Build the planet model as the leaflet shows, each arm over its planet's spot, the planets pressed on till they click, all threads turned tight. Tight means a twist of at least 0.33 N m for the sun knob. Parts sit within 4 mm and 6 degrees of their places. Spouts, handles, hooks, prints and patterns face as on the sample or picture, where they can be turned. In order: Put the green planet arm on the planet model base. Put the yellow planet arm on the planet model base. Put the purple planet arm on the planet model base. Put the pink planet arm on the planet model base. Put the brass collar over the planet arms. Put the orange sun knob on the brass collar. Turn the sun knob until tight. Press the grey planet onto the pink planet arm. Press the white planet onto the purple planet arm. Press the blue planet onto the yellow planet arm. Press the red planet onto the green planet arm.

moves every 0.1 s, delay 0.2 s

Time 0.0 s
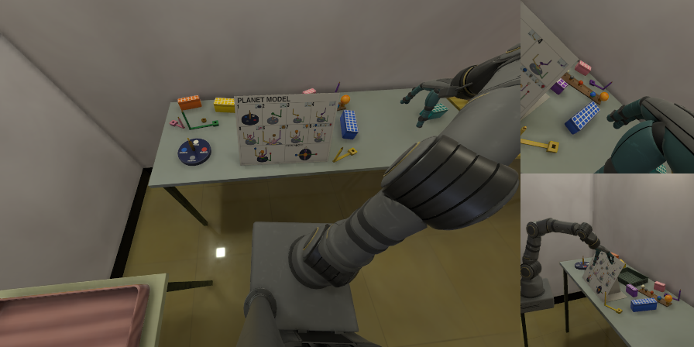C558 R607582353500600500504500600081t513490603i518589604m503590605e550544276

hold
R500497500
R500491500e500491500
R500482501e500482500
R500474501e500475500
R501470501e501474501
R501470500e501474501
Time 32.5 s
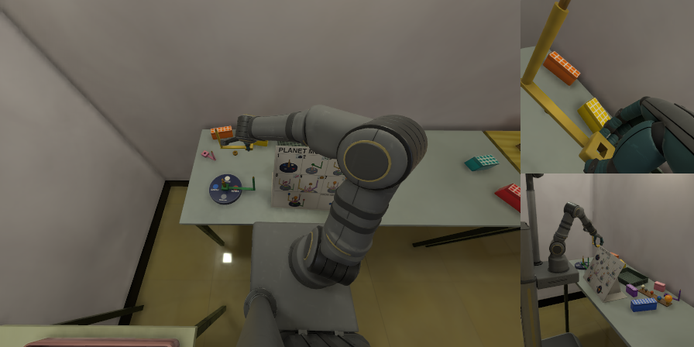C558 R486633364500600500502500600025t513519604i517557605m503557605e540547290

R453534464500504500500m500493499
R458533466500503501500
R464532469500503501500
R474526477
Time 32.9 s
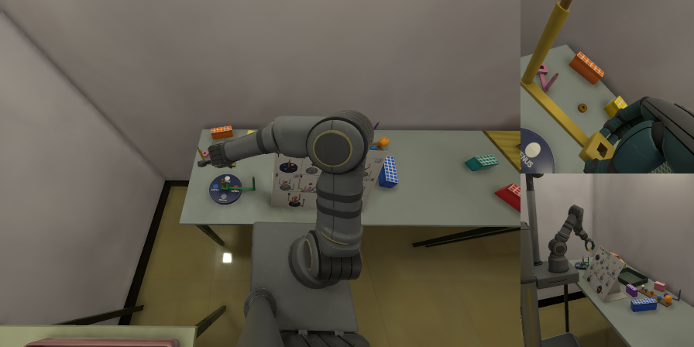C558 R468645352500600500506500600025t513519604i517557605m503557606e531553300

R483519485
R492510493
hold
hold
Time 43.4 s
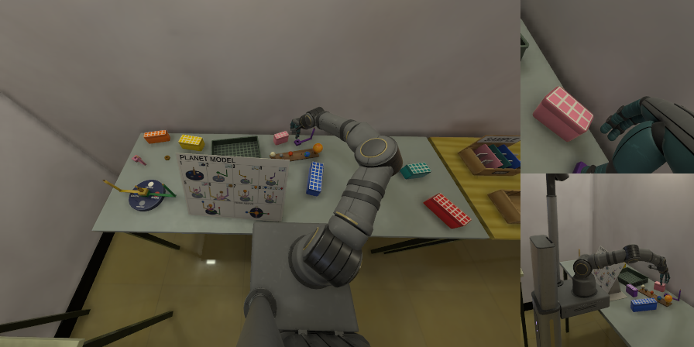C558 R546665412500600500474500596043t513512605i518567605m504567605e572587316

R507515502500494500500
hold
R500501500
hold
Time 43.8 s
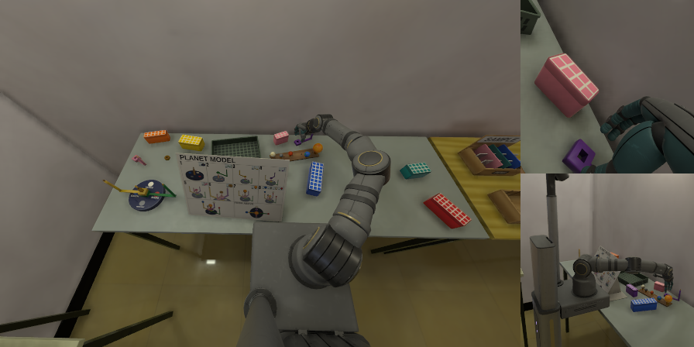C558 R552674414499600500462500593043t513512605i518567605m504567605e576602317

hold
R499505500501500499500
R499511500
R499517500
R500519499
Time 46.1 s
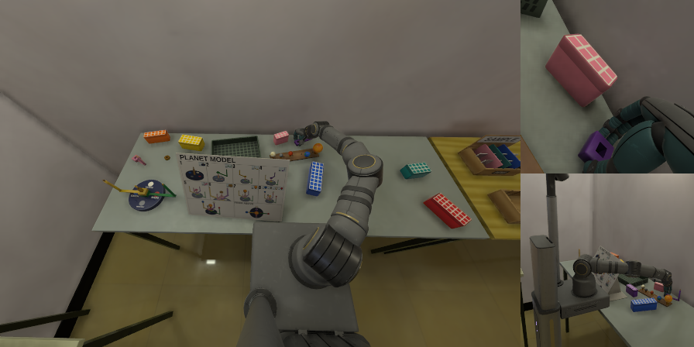C558 R552683414500600500462500592027t513518604i518558605m504559605e575608318

R500481496500499500500
R498470492500498500500
R493458482500496500500
R488452473500493501500
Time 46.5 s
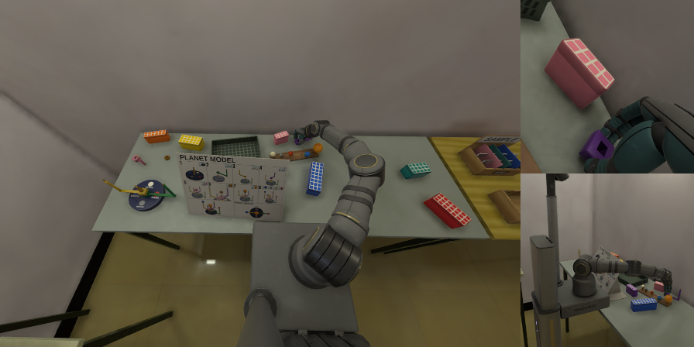C558 R552680413500600500462500592026t513520604i517558605m504558605e576606317

R480452464500489501500e519463475
R473456459499487500500e517468474
R466460457499486500500e512470476
R462462457499485500500
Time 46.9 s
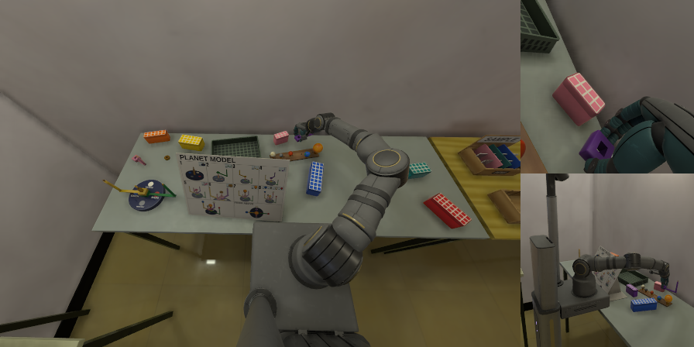C558 R548665405500600501455499589026t513520604i517558605m504558605e582593311

R459464458499485501500
R457465458499485500500
R456465459500485500500
R456465460500485500500
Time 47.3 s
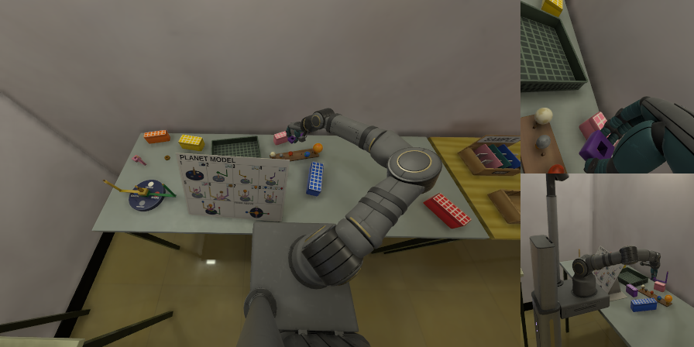C558 R535651390500600501440500580026t513520604i517558605m504558605e585582303

R459465462500486501500
R464468466499487501500e500490491
R473474473499490501500e501495494
R481482482499493500500t500519495
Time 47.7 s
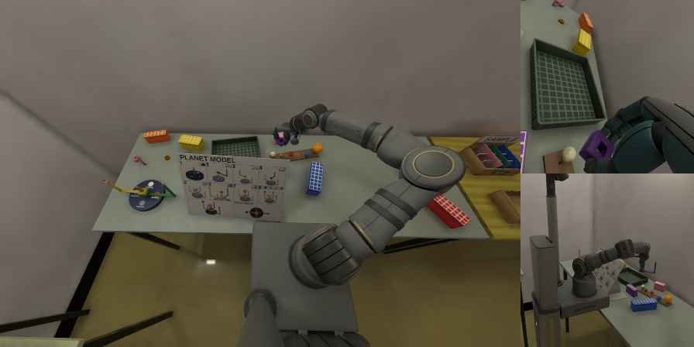C558 R520639376501600501427500568026t513520604i517558605m504558605e584574297

R490490490
R496495496
hold
hold
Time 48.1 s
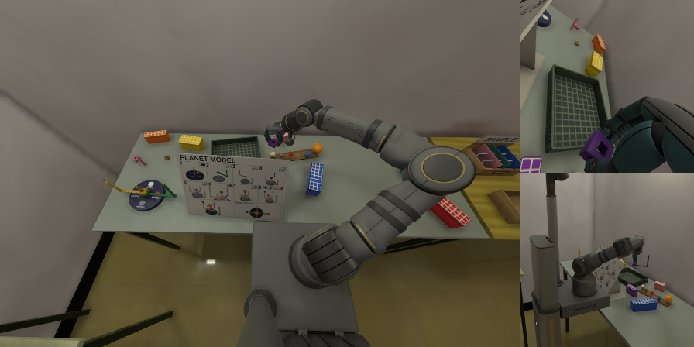C558 R512632369501600500420500561026t512520604i517558605m504558605e584572295

hold
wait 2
B500505500
B500513500
B500523500
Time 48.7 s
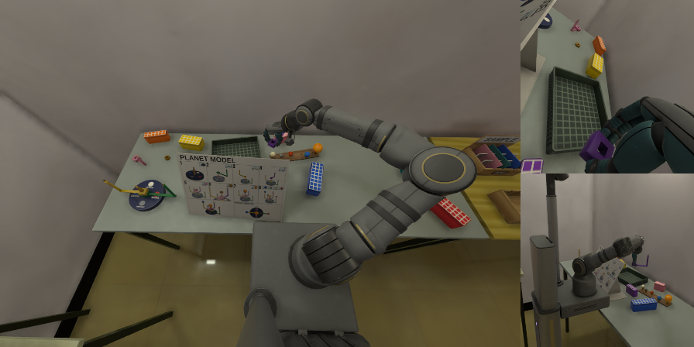C558 R512631368500600500420500561026t512520604i517558605m504558605e584572295

Rt502520494i500487497 B500532501
B500540501
B500547501
B500554500
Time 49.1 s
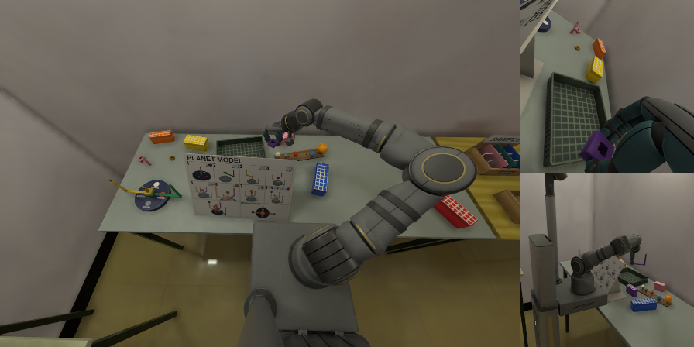C558 R511632368500600500420500561026t512520604i517558605m504558605e583572295

B500560500
B501565501
B501568501
B500571501
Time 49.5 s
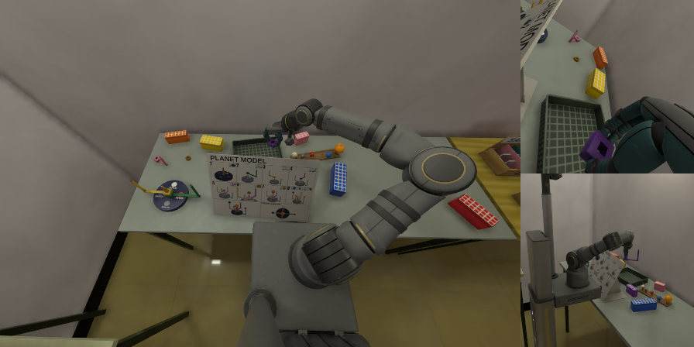C558 R512632368500600500420500561026t512520604i517558605m504558605e583572295

B500571501
B500571501
B500569501
B500566501
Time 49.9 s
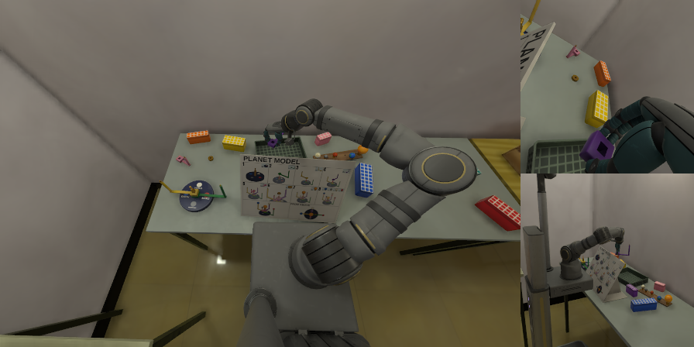C558 R512631368500600500420500561026t512520604i517558605m504558605e584572295

B501562501
Rt503520494 B501557500
B500550500
B500542500
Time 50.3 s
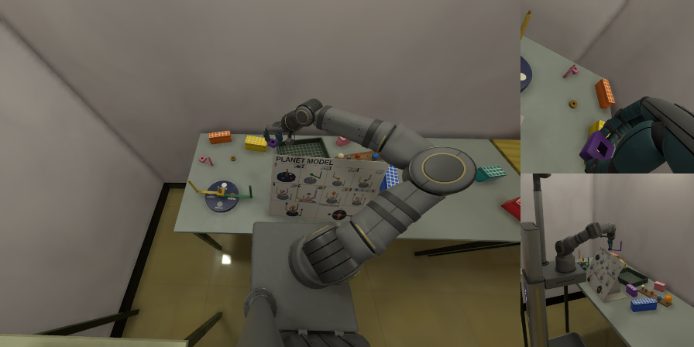C558 R512631368500600500420500561026t512520604i517558605m504558605e584572295

B500534501
B500526501
B500517500
hold
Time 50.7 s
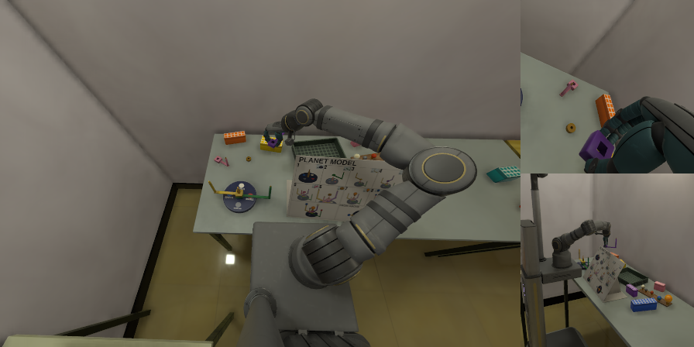C558 R512631368501600500420500561026t513520604i517558605m504558605e584572295

hold
hold
hold
hold
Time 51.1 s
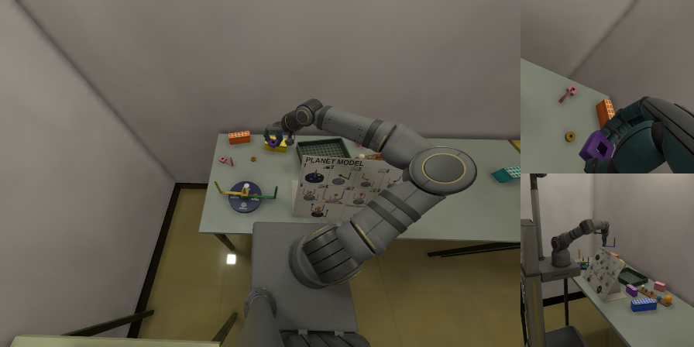C558 R512631368500600500420500561026t513520604i517558605m504558605e584572295

R496502495500498500500
R490505488500495500500
R479510476500490500500
R469515465500485500500
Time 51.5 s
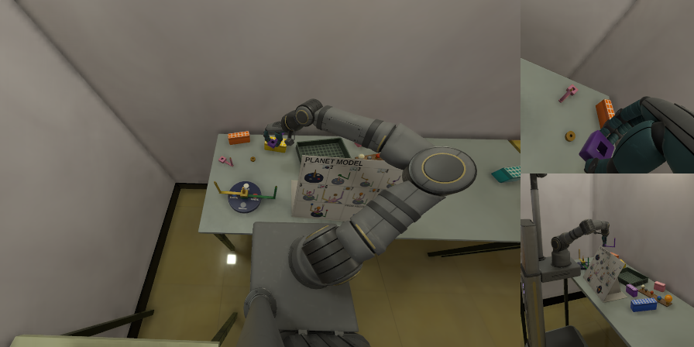C558 R511632368500600500420500560026t513520604i517558605m504558605e584572295

R462519456500482500500
R459521452500481500500
R458522452500480501500
R459525452499480501500e488506519
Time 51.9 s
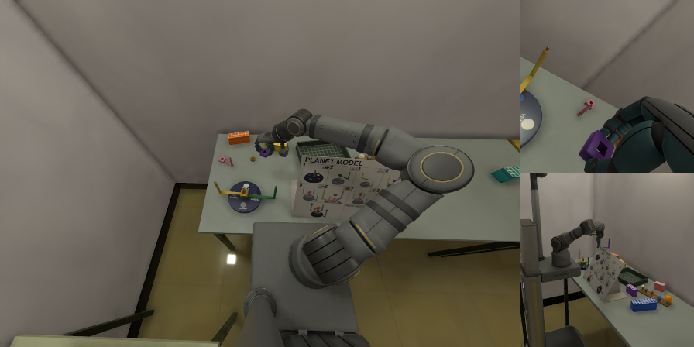C558 R502637357501600500412500547026t513520604i517558605m504558605e583572296

R464529456499481501500e486508522
R469533462499483500500e483509524
R479530474500486500500
R488523485500490500500
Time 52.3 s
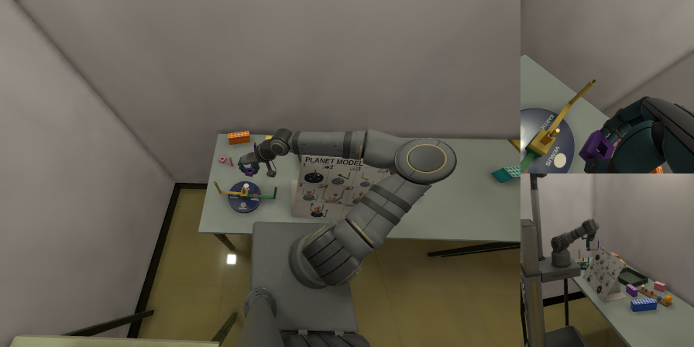C558 R487645340500600500403500524026t513520604i517558605m504558605e579573302

R495513494
hold
hold
hold
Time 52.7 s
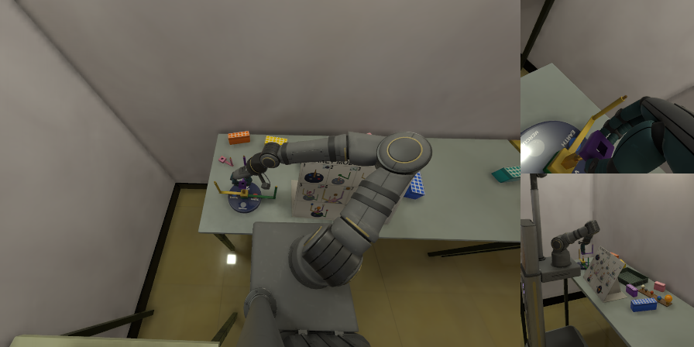C558 R481654333500600500401500511026t513520604i517558605m504558605e575576309

hold
hold
hold
R501499501
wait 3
R501501500
R501503499501500501500
R501506499
R501509500
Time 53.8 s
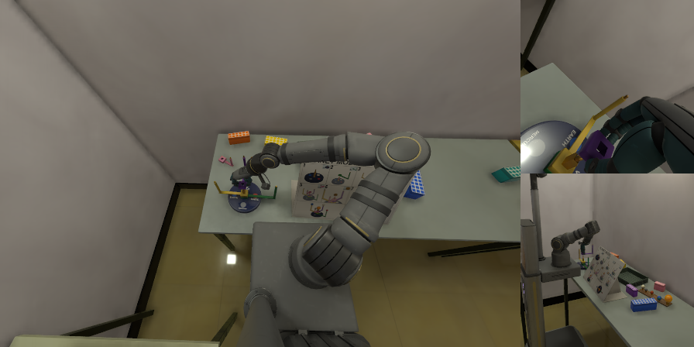C558 R481655333500600500401500511026t513520604i517558605m504558605e575576309

R501512500
R501513500
R501513500
R500513500
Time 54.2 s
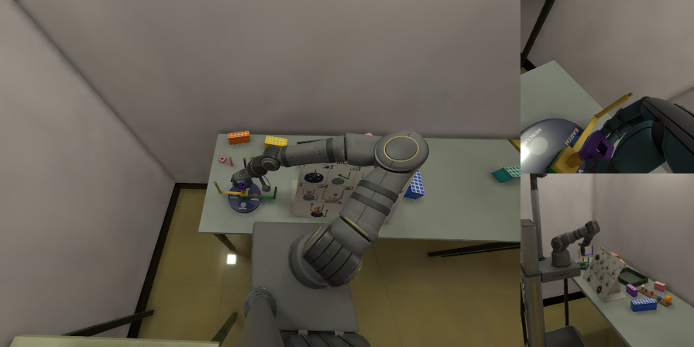C558 R481658333499600501401499511026t513520604i517558605m504558605e574576309

R500512500
R500511501
R501513501
R501516500
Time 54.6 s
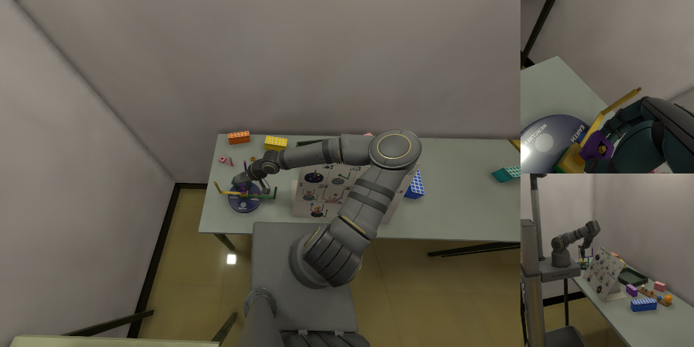C558 R481663333499600501401499511026t513520604i517558605m504558605e572577311

R501516500
R500514500
R500509500
hold
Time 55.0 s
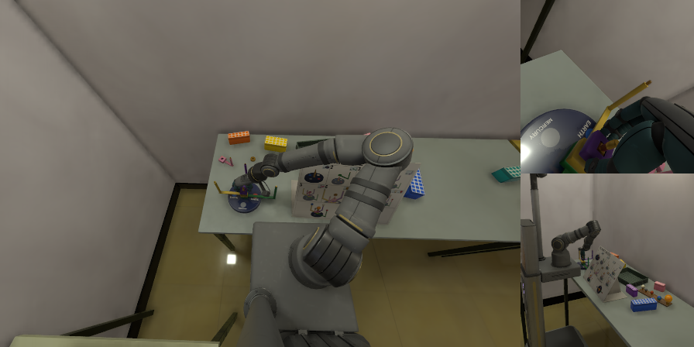C558 R481668333499600501401499511026t513520604i517558605m504558605e570577313

hold
hold
R501500500500501500500t501514496i500490497m500494498
Rt500505499i500496499m500498499
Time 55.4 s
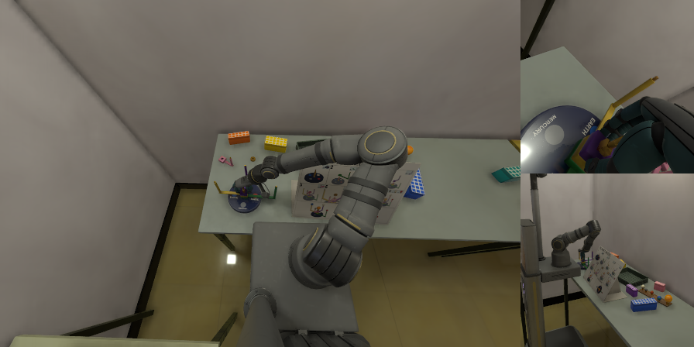C558 R481670333499600501401499511025t513520604i517558605m504558605e568577314

Rt500499500i500501500m500501500
Rt500499500m500502500
R500498500t500499500i500502500m500502500
R500494501t500498500i500502500m500502500
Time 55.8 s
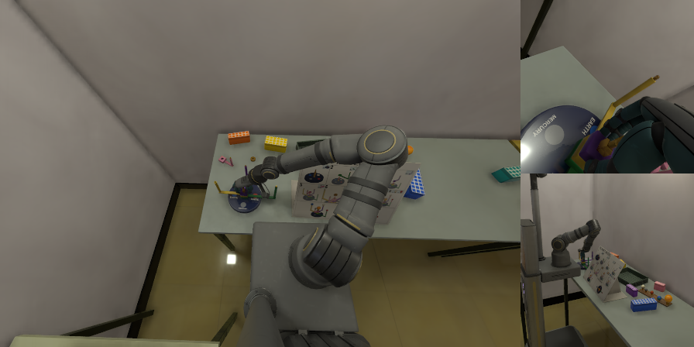C558 R481670333499600501401499512029t512518604i518559605m504560605e568577314

R500487501500501500500t500495500i500506500m500505500
R500480501499503500500t500494500i500507500m500506500e508495492
R500474502499507500500i500505500e505486488
R499470504498512500500
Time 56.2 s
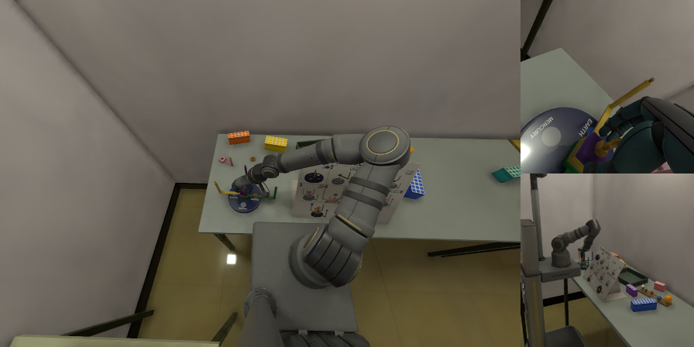C558 R481668333499600501401499512036t512515604i518563606m504563605e568576313

R497470507498517501500
R494472510497520501500
R491477515497522501500
R489482519497523501500
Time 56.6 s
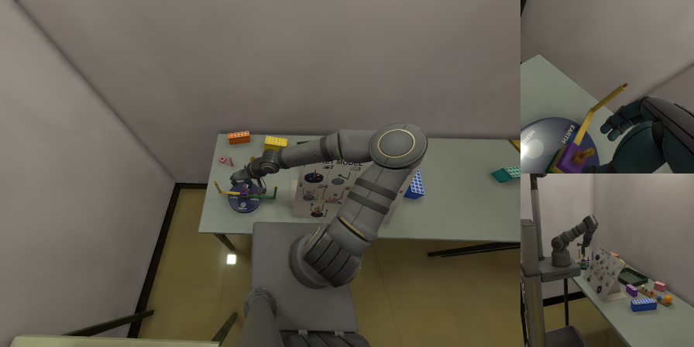C558 R480658335499600499404499528043t512512604i518567605m504567605e568569308

R488488523497524501500
R486492525497524502500
R485496526498524502500
R485499527498524502500
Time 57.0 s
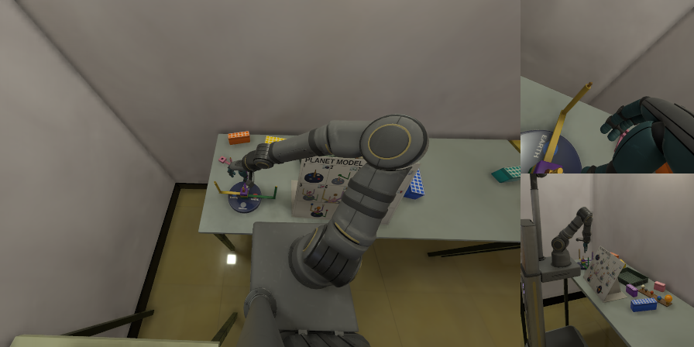C558 R476652342497600495416500554043t512512604i518567605m504567605e557558302

R485501527499524502500
R486502528499524503500
R486503527499523503500
R486504527499523503500
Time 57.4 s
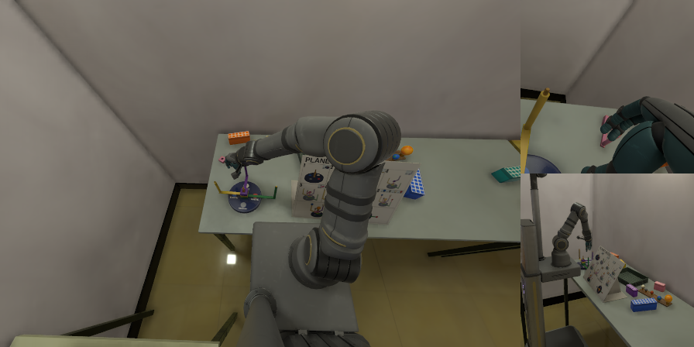C558 R471653351493600493435501576043t512512604i518567605m504567605e538552299

R486507527499523502500
R486508527500524502500
R487509526500524502500
R487510525500524502500e465518500
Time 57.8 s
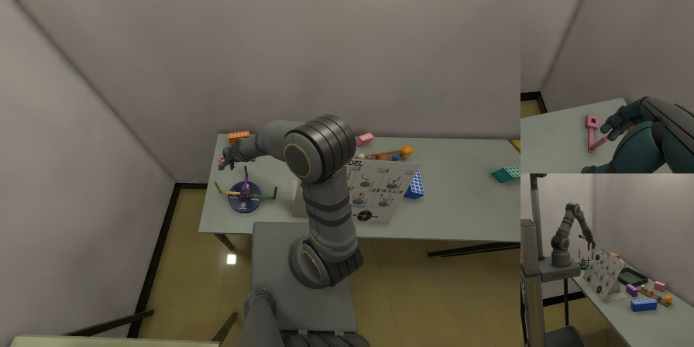C558 R465654360487599494459500591043t512512604i518567605m504567605e521553296

R488512525499524502500e470520504
R488513525500524503500e472522506
R487513524500523503500e473524505
R487514523501523503500e475526506
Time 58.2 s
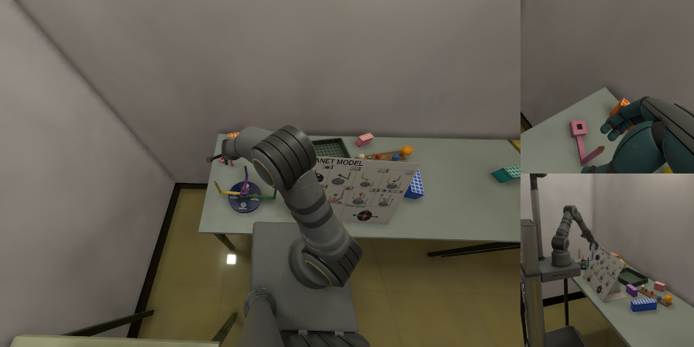C558 R460658369483599498488500599043t512512604i518567605m504567605e508559296

R488515523500524503500e476529507
R488516522501524503500e478531508
R488517521501524503500e480533509
R489519519501523503500e482535509
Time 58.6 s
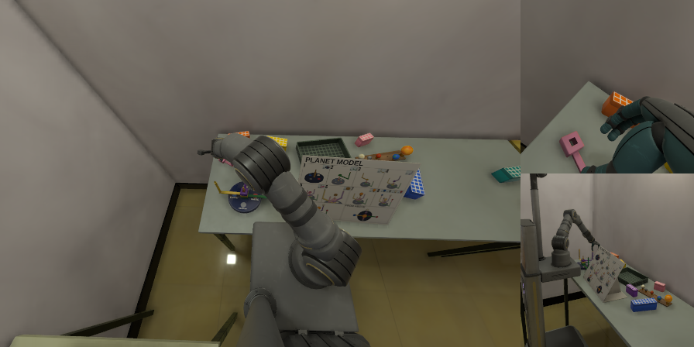C558 R455663378480598503517500599043t512512604i518567605m504567605e499568299

R491520516501522503500
R494520512502519503500
R496517507502515502500
R498512504501510501500
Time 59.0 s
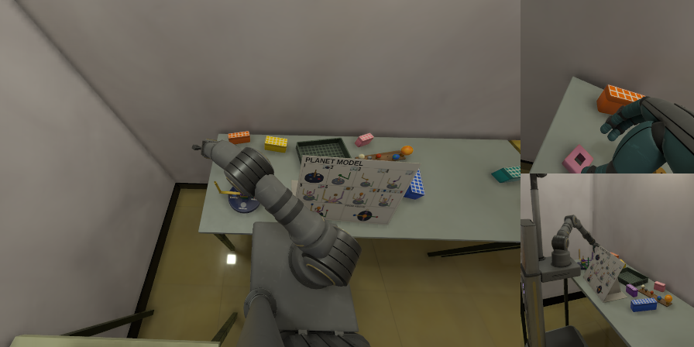C558 R451670385478597510544500590043t512512604i518567605m504567605e493580302

R500506502500506501500
hold
R501500500
hold
